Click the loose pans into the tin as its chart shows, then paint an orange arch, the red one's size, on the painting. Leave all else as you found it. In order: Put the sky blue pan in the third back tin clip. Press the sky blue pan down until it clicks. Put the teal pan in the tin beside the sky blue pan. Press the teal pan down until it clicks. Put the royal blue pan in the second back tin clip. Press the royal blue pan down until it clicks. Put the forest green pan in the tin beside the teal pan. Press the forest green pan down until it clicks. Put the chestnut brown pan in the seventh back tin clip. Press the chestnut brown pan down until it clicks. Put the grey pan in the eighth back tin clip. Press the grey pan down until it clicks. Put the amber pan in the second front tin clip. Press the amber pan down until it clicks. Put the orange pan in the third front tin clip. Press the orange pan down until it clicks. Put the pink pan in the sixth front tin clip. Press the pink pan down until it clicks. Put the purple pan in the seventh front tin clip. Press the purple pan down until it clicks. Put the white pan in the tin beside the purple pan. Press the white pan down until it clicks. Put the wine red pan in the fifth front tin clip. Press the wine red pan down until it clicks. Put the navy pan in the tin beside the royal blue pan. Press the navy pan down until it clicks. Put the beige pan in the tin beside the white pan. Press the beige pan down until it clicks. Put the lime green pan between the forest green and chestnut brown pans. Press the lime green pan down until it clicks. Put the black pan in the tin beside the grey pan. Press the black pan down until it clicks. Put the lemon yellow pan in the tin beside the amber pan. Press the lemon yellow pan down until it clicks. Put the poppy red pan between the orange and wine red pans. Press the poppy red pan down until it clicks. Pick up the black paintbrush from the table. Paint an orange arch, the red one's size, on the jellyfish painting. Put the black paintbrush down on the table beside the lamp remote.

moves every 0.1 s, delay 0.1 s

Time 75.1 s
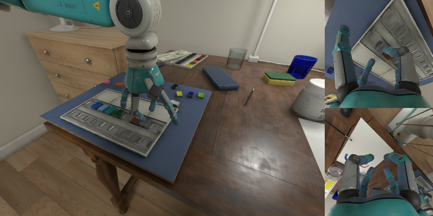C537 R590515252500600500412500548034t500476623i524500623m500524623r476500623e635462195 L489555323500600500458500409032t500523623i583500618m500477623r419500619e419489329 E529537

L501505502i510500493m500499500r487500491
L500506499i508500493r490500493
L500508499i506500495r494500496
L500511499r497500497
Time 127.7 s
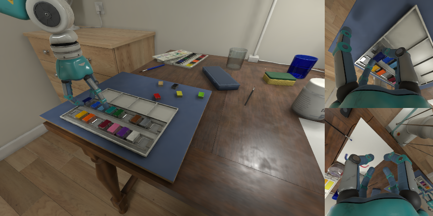C537 R590515252500600500412500548034t500476623i524500623m500524623r476500623e635461195 L440556339500600500542500591024t500518623i576500622m500481623r425500622e381472312 E529537

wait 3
L500499500
hold
L500499500
hold
hold
L501499502
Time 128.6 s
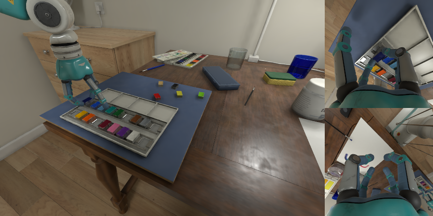C537 R590515252500600500412500548034t500476623i524500623m500524623r476500623e635461195 L441557339500600500542500591024t500518623i576500622m500481623r425500622e382472312 E529537

L502499504500501500500
L501501504
L500502501
L500504499
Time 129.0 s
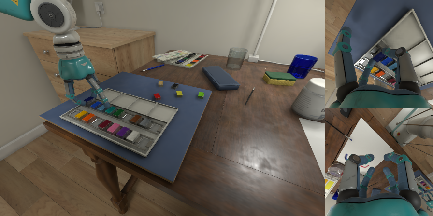C537 R590515252500600500412500548034t500476623i524500623m500524623r476500623e635461195 L441557340500600500543500590024t500518623i576500622m500481623r425500622e382473313 E529537

L500504499t500494497m500509496
Lt500498499m500503499
Lt500501500m500499500
Lt500502500m500498500
